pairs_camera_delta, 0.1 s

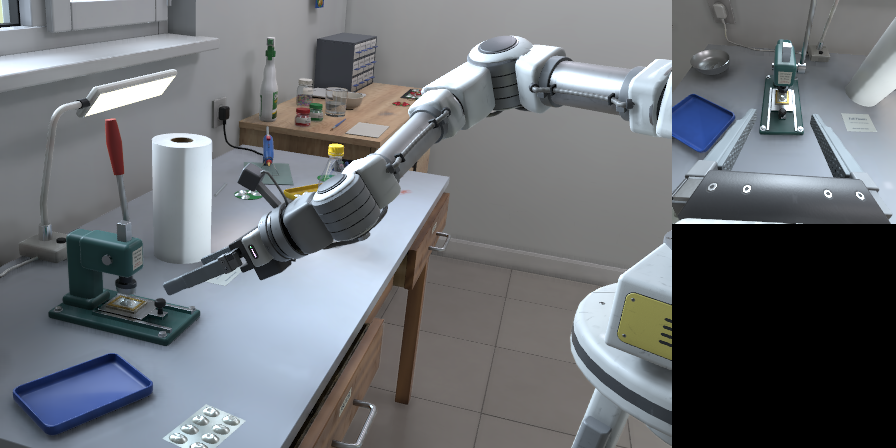R -188 64 934, -82 35 45, 36 -30 88, 80. Camera 494, 7 -93 -35

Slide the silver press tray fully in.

position x=+12 y=-16 z=-10 rotation rx=+0.0 ry=+0.1 rz=-0.1
